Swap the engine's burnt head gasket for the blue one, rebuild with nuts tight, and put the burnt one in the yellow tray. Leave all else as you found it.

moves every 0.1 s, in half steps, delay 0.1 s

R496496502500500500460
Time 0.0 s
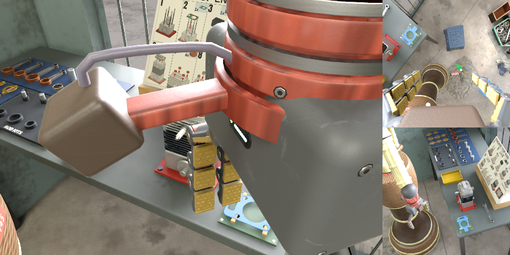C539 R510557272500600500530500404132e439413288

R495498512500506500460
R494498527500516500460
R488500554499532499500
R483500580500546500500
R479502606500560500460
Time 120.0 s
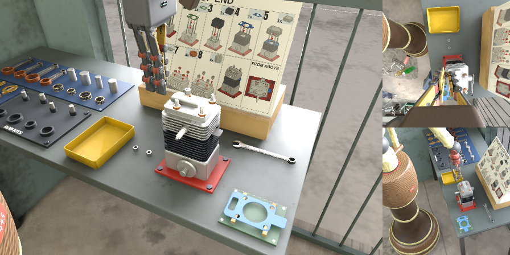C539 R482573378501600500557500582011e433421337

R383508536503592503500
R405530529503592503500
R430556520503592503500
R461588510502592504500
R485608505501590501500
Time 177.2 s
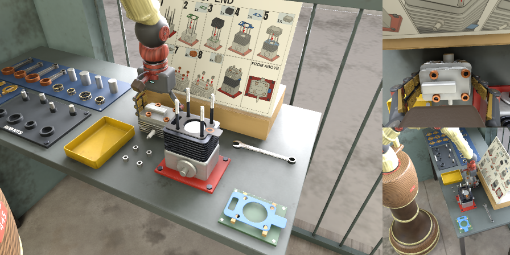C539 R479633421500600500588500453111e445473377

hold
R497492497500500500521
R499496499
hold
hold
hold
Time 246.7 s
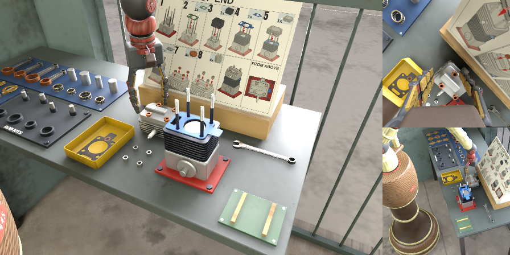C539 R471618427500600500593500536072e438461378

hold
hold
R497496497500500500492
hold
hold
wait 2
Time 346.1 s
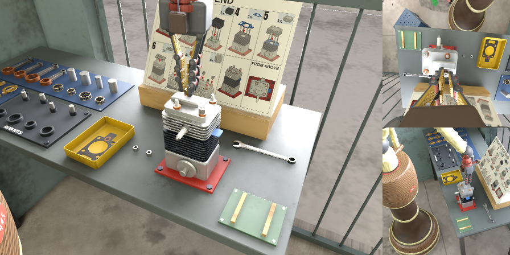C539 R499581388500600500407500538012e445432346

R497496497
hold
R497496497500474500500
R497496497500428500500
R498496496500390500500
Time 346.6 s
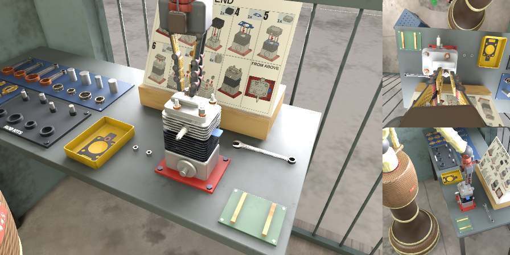C539 R499581388500600500406500533020e444432345

R498496496500374500500
R498498496500374500500
R499498499500374500500
R499496499500374500500
R499496499500372500500
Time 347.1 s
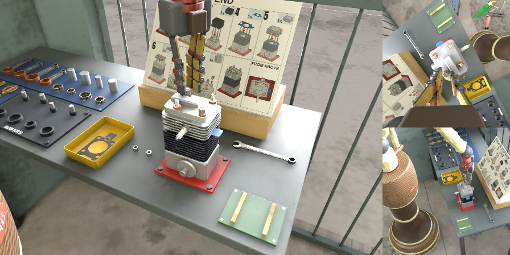C539 R499581388500600500422500437020e445432345

R498496496500374500500
R498496496500374500500
R498496496500374500500
R499496499500374500500
R499496499500374500500
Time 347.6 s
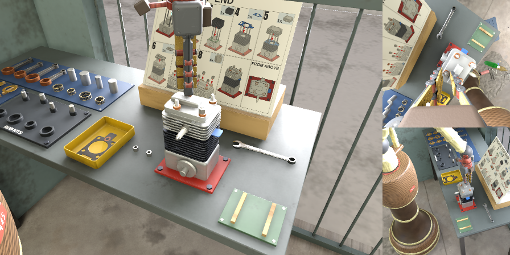C539 R499581388500600500520500402020e444432345

R499496499500374500500
R498496496500374500500
R498496496500374500500
R498496496500372500500
R499498499500372500500
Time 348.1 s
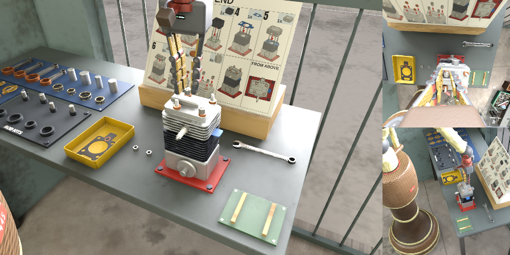C539 R499581388500600500596500472020e445432345

R499498499501374499500
R499496499501374499500
R498496496500374500500
R498496496500374500500
R498496496500374500500
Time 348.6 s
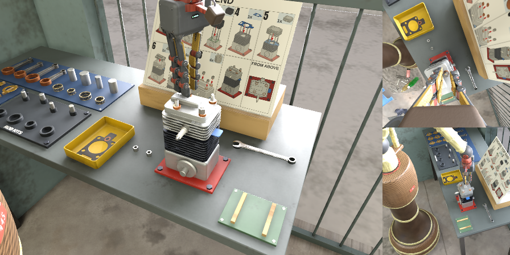C539 R499581388500600500569500573020e444432345

R499496499501374499500
R497496497500400500500
R497496497500446500500
hold
hold
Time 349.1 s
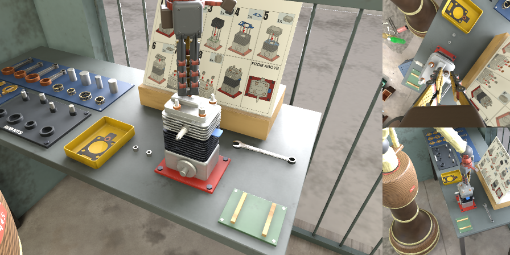C539 R499581388500600500487500599020e444432345

hold
R500496497500500500480
hold
hold
R497498497
hold
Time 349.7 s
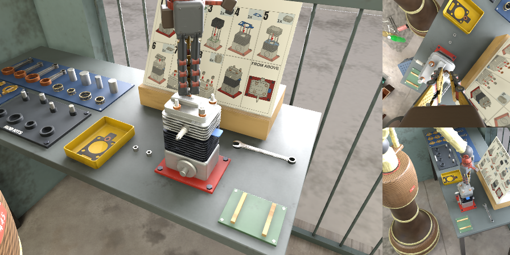C539 R499581388500600500486500599014e445432345

hold
hold
hold
hold
hold
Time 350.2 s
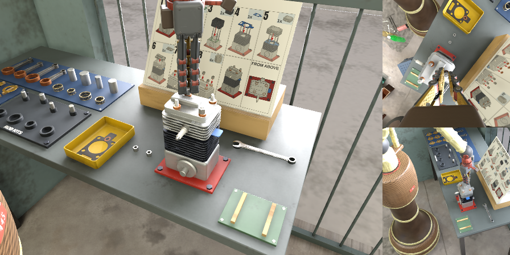C539 R499581388500600500487500599011e444432345

R498496496500526500500
R498496496500572500500
R498496496500608500500
R498496496500622500500
R497496497500622500500
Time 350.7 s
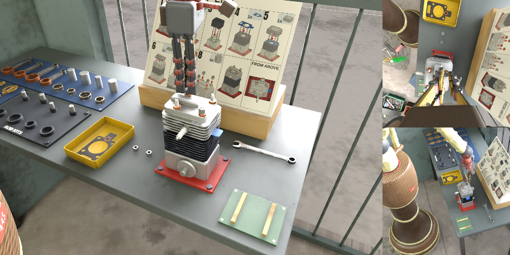C539 R499581388500600500537500593010e444432345

R497496497500624500500
R497496497500624500500
R497496497500624500500
R497496497500624500500
R497496497500624500500
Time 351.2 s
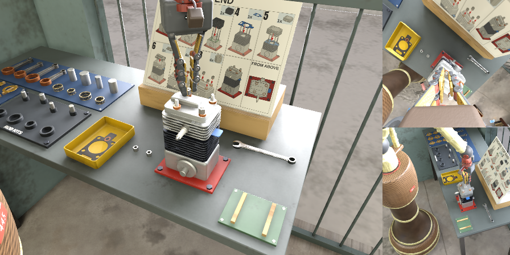C539 R499581388500600500599500512010e444432345

R497496497500624500500
R497496497500624500500
R497496497501624499500
R497496497501624499500
R497496497500624500500
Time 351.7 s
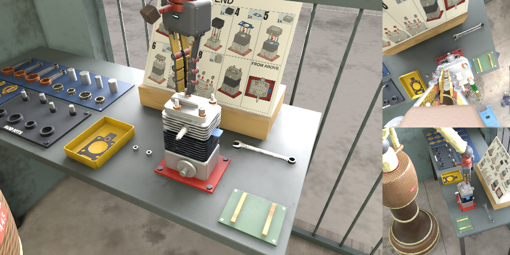C539 R499581388500600500558500419010e444432345

R499496499501624501500
R499498499500624500500
R499498499500624500500
R499496499500612500500
R499496499500590500500
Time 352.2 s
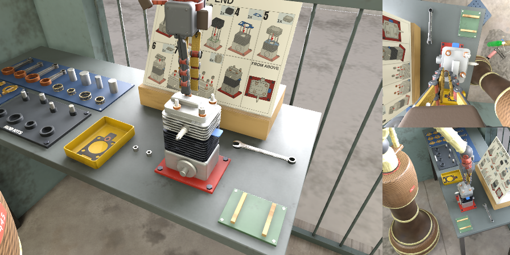C539 R499581388500600500457500410010e445432346

R499496499500572500500
R499496499501566499500
R499496499501566499500
R499496499500566500500
R499496499500552500500
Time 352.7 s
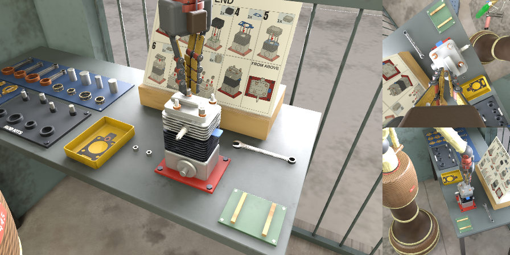C539 R499581388500600500413500451010e444432346

R499496499500528500500
hold
hold
R500496497501502499514
hold
hold
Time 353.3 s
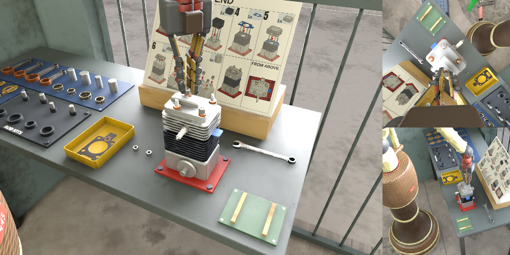C539 R499581388500600499406500466010e445432346

hold
hold
hold
hold
hold
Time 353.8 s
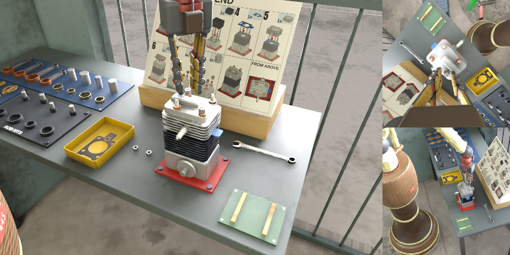C539 R499581388500600500406500467024e444432345

R497482497500486500500
R494464497500466500500
R480452501500442500500
R458454502500424500505
R424470506500406500500
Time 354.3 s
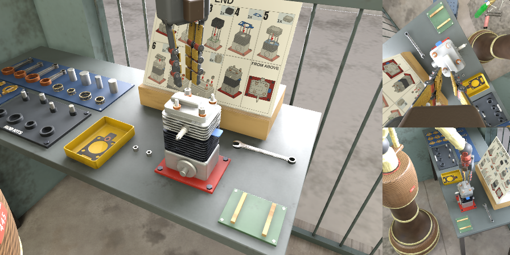C539 R497575388500600500418500442024e442428344

R401488510500394500500
R397514508499386501500
R414534508499382501500
R442566504500380503500
R468588503500380503500
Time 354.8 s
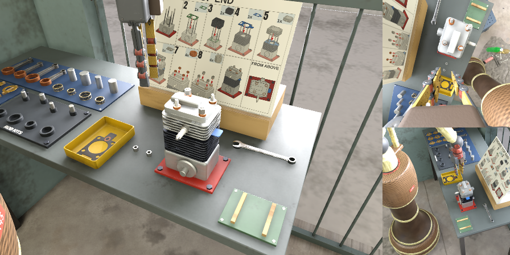C539 R475577391501600500499500400029e431423345

R486608498501382501500
R494610497500388500500
R497598494501402499500
R497578497501422499500
R497566494503452500500
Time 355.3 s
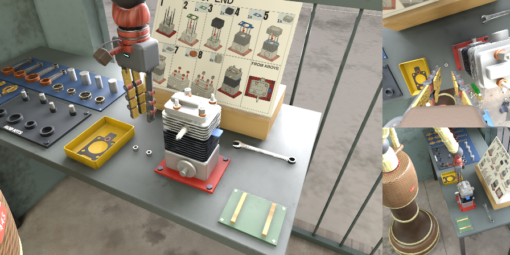C539 R473603391500600499580500440029e438439356

R500562497503478500500
R500568497
R499570499
R497560497
R499538499
